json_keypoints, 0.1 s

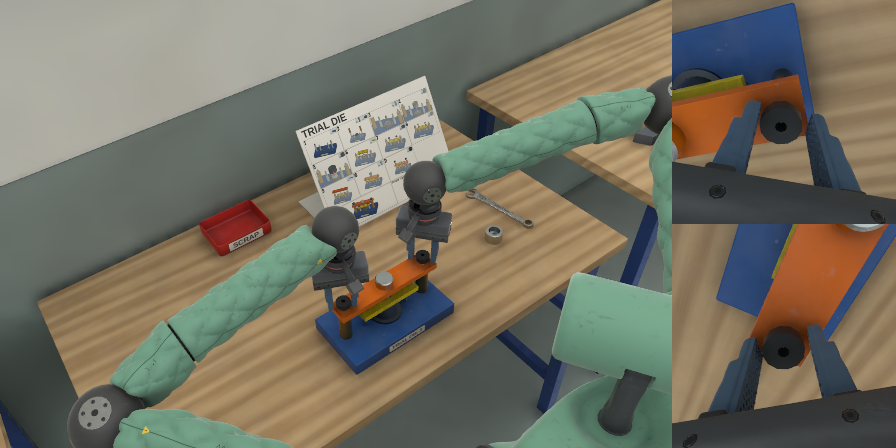R 624 -39 148, 0 0 -100, 67 74 0, 39. L 586 176 149, 0 0 -100, 28 96 0, 39. Base. Camera -199 480 1147, 68 -27 -68, -42 -91 -7
{"right": {"points": [623.0, -38.3, 267.9, 603.9, -60.3, 147.9, 643.2, -16.8, 148.0]}, "left": {"points": [586.1, 176.0, 268.6, 594.4, 203.7, 148.5, 578.2, 147.4, 148.7]}, "base": [0.0, 0.0, 0.000]}

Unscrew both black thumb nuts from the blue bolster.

{"right": {"points": [622.6, -38.5, 267.6, 614.1, -43.8, 147.6, 631.7, -34.3, 147.6]}, "left": {"points": [585.1, 174.8, 268.0, 591.4, 183.2, 148.1, 579.8, 166.9, 148.0]}}
